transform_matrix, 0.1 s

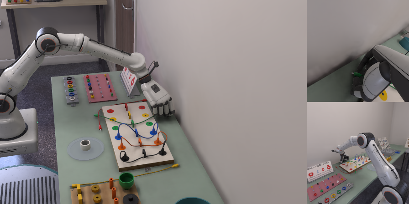R 797 -119 2, 14 7 -99, 46 -89 0, 12, tips 24 43 155, 25 90 157, 9 62 105, -14 57 92, -30 56 84. Base. Camera 301 -1518 1002, 26 81 -53, 96 -28 4
matrix: 0.878 0.457 0.143 0.797 0.451 -0.889 0.074 -0.119 0.161 -0.001 -0.987 0.002; gripper: 0.012; thumb: 0.024 0.043 0.155; index: 0.025 0.090 0.157; middle: 0.009 0.062 0.105; ring: -0.014 0.057 0.092; little: -0.030 0.056 0.084
base: 0.000 0.000 0.000

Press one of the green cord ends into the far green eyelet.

matrix: 0.864 0.457 0.210 0.794 0.444 -0.889 0.109 -0.120 0.236 -0.001 -0.972 -0.002; ring: -0.014 0.057 0.094; little: -0.030 0.055 0.085
